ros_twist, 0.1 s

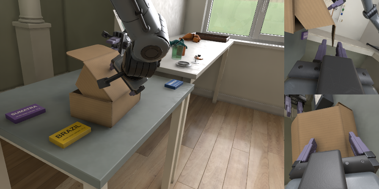R 92 3 127, -61 61 -51, 70 10 -71, 94. L -65 130 191, 24 -97 -1, 11 2 99, 30. Base. Camera 453 -542 357, -43 81 -39, 87 50 8

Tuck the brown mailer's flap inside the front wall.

right_twist: {linear: {x: -0.023, y: -0.006, z: -0.016}, angular: {x: 0.00, y: 0.00, z: 0.00}}
right_gripper: {position: 0.094}
left_twist: {linear: {x: 0.010, y: 0.015, z: 0.114}, angular: {x: 0.55, y: -0.44, z: 0.09}}
left_gripper: {position: 0.023}
cmd_vel: {linear: {x: 0.000, y: 0.000}, angular: {z: 0.00}}
